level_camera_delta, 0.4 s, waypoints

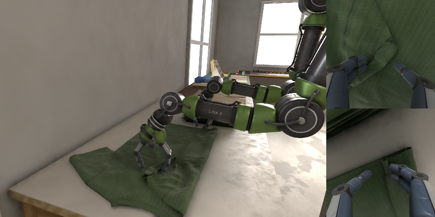R 218 394 1082, 5 100 -2, 79 -5 -61, 40, tips 0 -29 146, 12 27 146, -12 28 146. L -27 394 662, 3 100 -1, -100 3 7, 61, tips 0 40 145, 12 -38 147, -12 -39 146. Base. Camera 431, 1 27 96, 100 -2 0

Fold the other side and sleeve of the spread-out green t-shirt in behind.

R415489532503500505501t500500500i500500500m500500500 L416493573501500503501t500500500i500500500m500500500 B500500500
